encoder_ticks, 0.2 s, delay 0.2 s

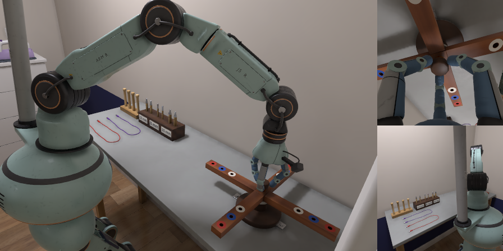R joints 58 48 74 8 55 166, 312 -523 113, 0 0 -100, -67 75 0, 32, tips 0 -24 146, 20 11 145, -22 11 146. Torso joints 287. Base. Camera -256 -752 575, 65 62 -44, 70 -71 3
2708,2596,2887,2134,2670,3937,32,0,-24,146,20,11,145,-22,11,146,287,0,0,2048

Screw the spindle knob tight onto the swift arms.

2708,2596,2886,2133,2671,3539,33,0,-25,146,20,12,145,-23,12,146,287,0,0,2048
